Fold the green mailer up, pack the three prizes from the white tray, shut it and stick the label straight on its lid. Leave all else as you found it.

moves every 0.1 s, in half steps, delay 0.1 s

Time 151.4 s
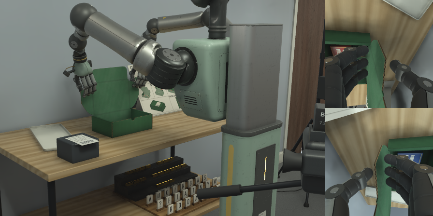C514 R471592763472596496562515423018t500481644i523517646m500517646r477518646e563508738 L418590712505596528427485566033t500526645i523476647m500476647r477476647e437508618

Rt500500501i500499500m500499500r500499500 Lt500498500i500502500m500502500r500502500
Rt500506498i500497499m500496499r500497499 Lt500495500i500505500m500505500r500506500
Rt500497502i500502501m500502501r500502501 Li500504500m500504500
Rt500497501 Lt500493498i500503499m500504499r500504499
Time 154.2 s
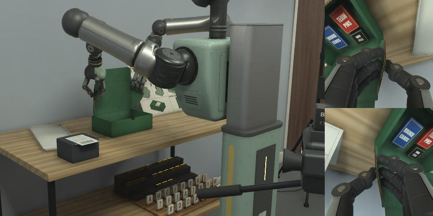C514 R475594751468594509472500404000t500491644i523505646m500506646r477508647e572514744 L431593706493595532403500477000t500514644i523499644m500498646r477496647e431513609

R497504480492544511500e500508503 L520504500511456491500e499506501
R497504480492544514500 L518504501513456493500t500489496r500512495
R495504482493544516500 L517504502515456493500
R498508479496540518500 L520506500520458494500
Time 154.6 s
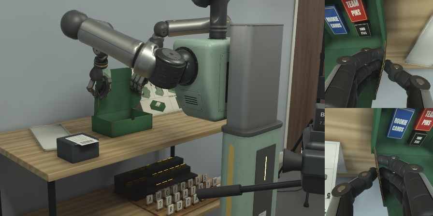C514 R475594747464592515443491418000t500491644i523505646m500506646r477508647e573516745 L435593707487592536415508447000t500514644i523499644m500498646r477496647e430514608

R504512476501534525500t500513494r500489495 L524512492525464499500
R512520473508522532500 L527518484533476506500t500490496i500502499m500508496r500513493
R521526473516510538500 L528526477537488513500
R523532473522500541500e551542521 L528530474540498519500e479538458
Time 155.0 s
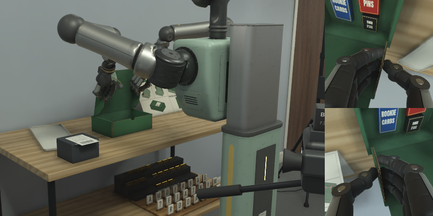C514 R475596742453584526427480434000t500491644i523506646m500507646r477508647e577520747 L439595706476584548431520430000t500514644i523499644m500498646r477496648e428518605

R523536475525494540500 L526534473540504522500e476550452
R521534478523492533500 L522532474537506522500e478560454
R517530483520494528500 L517528480532506519500
R514526486518494525500e560588513 L515524484526506516500
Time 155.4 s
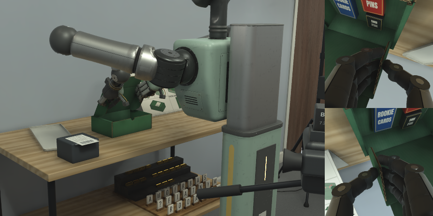C514 R480603737431563537436472429000t500491644i523506646m500507646r477508647e588530751 L444602701466563570426528439000t500514644i523499644m500498646r477496647e423528595

R512524487517494522500e568596507 L514522486522506515500e486582445
R513520493516494518500e558582500 L510516487519504512500e492578442
R510516493513496515500 L507512490516504510500
R508512497510496513500t500511495m500491496r500488495e527558495 L503510491513502510500e498560476
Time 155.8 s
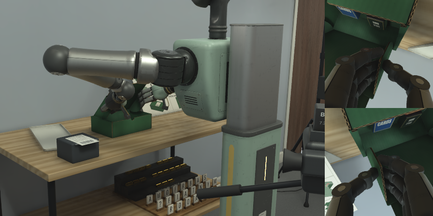C514 R482608735421547540444471423000t500492644i523506646m500507647r477508647e600547753 L447607699463547580421529447000t500513644i523498644m500498646r477497647e420544585

R507508501507498510500 L498504493510500507500
hold
R503500503r500486493
Lt500491497m500509495r500514493
